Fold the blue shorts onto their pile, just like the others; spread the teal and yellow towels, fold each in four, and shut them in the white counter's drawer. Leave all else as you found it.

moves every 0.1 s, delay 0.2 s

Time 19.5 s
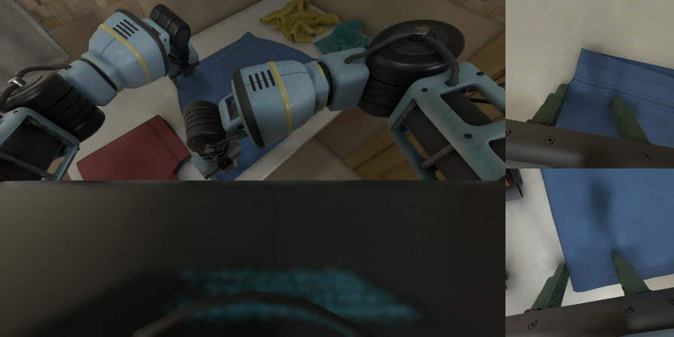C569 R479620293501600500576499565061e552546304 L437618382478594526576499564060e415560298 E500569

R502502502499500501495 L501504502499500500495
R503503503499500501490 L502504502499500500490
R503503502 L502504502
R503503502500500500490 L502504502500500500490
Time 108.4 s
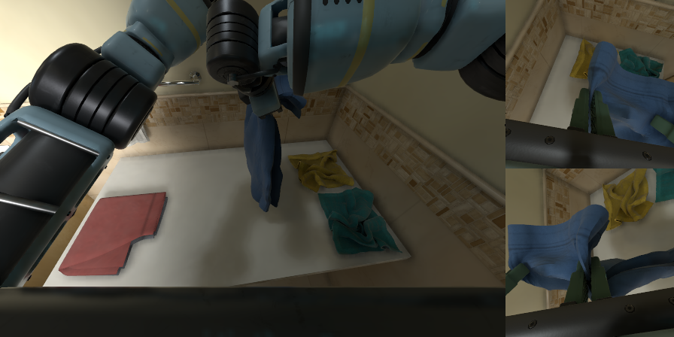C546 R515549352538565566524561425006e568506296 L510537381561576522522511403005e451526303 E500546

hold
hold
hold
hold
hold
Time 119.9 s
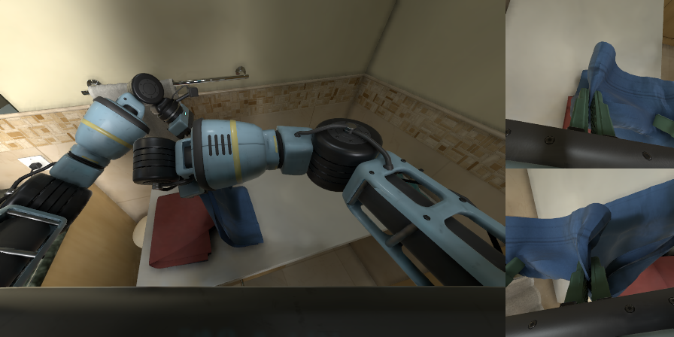C546 R467597332515582555527550418006e535548302 L462589363554584510523497403005e400573294 E500546

B492526500
B491530500
B490533500
B490535500
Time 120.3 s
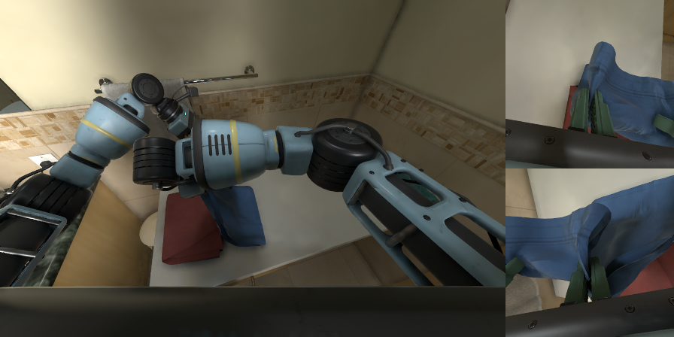C546 R467597332515582555527550418006e535548302 L462589363554584510523497403005e400573294 E500546

B489536500
B489535501
B490535501
B490534500
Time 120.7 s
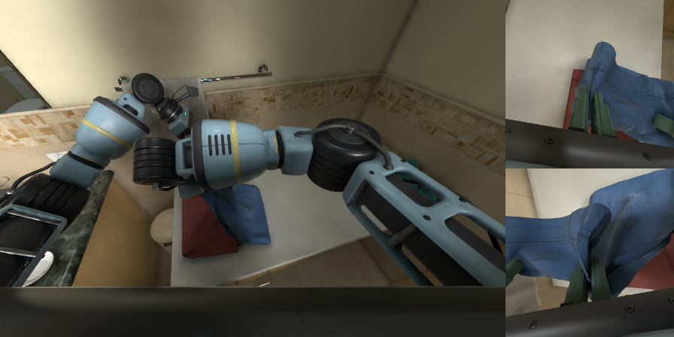C546 R467597332515582555527550418006e536548302 L462589363554583510523497403005e400573294 E500546

B491532500
B492528500
B493525500
B494521500
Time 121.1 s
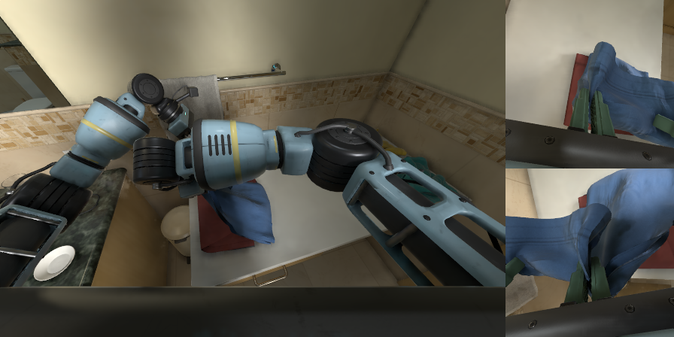C546 R467597332515582555527550418006e536548302 L463589363554583510523497403005e401573294 E500546

B495516500
B496510500
B498505500
hold
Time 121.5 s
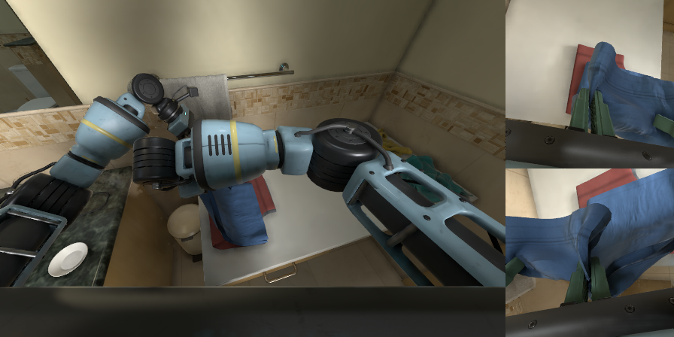C546 R467597332515582555527550418006e536548302 L463589363554583510523497403005e401573294 E500546

hold
hold
hold
hold
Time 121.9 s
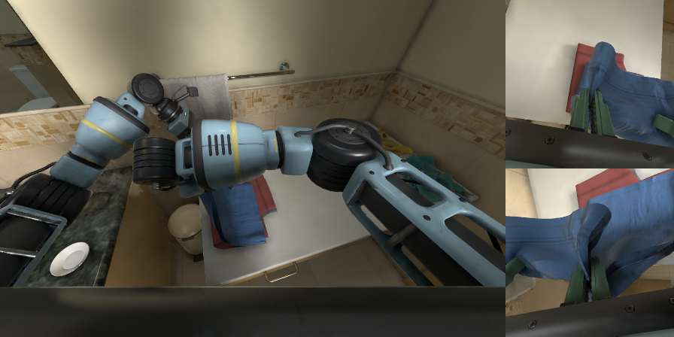C546 R467597332515582555527550418006e536548302 L462589363554583510523497403005e400573294 E500546

hold
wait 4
R500503500 L500504500
R500513500499500500500e500505505 L500515500499500500500e503518503
R500523499498500500500e499512510 L500526500498500500500e504534506
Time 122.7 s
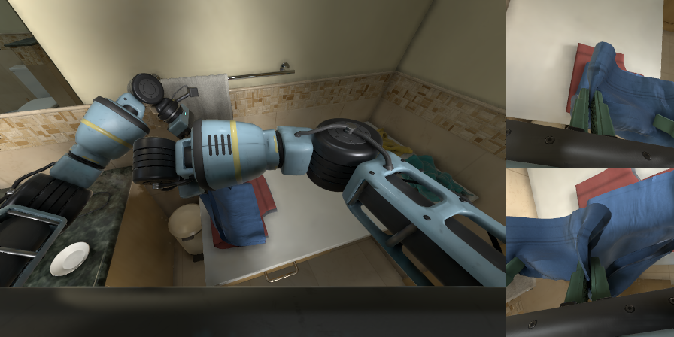C546 R467597332515582555527550418006e536549302 L462589363554583510523497403005e400573294 E500546

R500528499e499519513 L500531500498500500500e502541507
R500523500e499517511 L500522501e500536506
R500518500e499516509 L500516500e499530506
R500515500e499515508 L500514500501500500500e499528506
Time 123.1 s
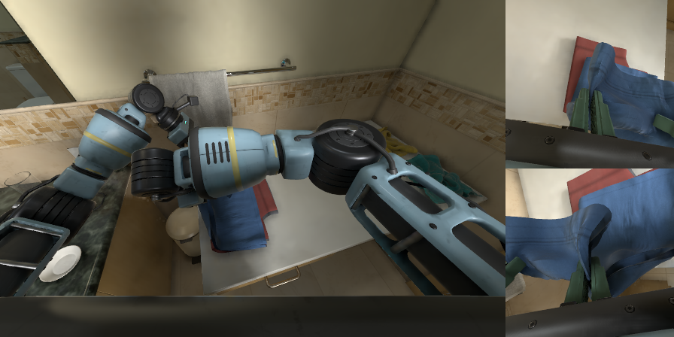C546 R467600324515583553528548417006e535548300 L462593356554584508523494403005e401581289 E500546

R500513500501500500500e499514507 L500511500502500500500e500526506
R500507500e499510506 L500505500e501522507
R500499500501500500500e498499502 L500498500
L501497500501500500500
